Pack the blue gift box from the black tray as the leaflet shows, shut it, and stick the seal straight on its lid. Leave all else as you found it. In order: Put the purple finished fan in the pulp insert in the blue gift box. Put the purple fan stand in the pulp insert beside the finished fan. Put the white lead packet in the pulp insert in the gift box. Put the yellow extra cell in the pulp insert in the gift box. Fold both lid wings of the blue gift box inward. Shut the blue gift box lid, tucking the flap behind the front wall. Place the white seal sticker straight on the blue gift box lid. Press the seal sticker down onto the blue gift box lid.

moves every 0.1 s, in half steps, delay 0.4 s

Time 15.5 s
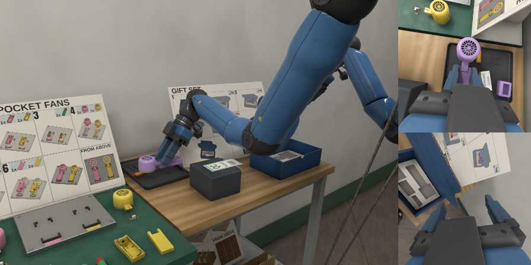C518 R595552548450577540477444580094e649562472 L471595489447581474452497588030e542561436

L579470481495560503500
L587480479493560499500
L590488480493562499500
L589494483493562499500
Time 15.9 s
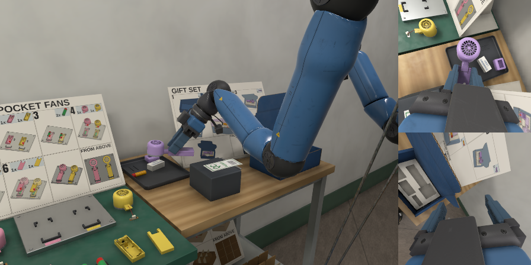C518 R595552548450577540477444580094e649562472 L483585486437578500496497600030e554568419

L591500487494562501500
L592506490493562499500
L593508492493564499500
L595508496495564498500
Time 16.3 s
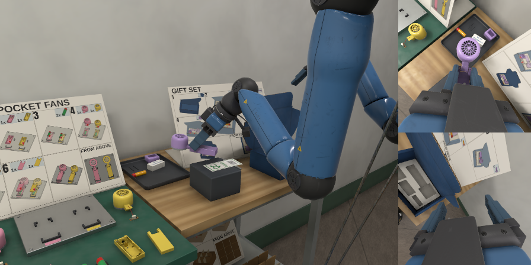C518 R595552548450577540477444580094e649562472 L502582482443578524541502591030e563570401

L596508502495562498500
L596506508495562498500
L596502517495562498500
L595498533497564499500
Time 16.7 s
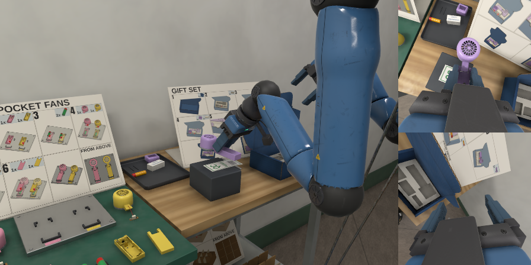C518 R595552548450577540477444580094e649562472 L523583480459580544578506562030e568569385

L594498547500564500500
L592496561502562499500
L589492573504562500500
L583494583505560502500
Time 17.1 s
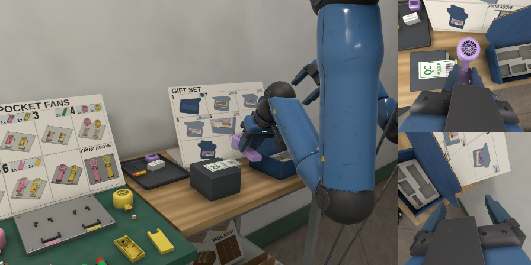C518 R595552548450577540477444580094e649562472 L543583484483582555598507520030e567568380

L577498586505560502500
L571504582505562502500
L563514574503562503500
L550526561501562502500
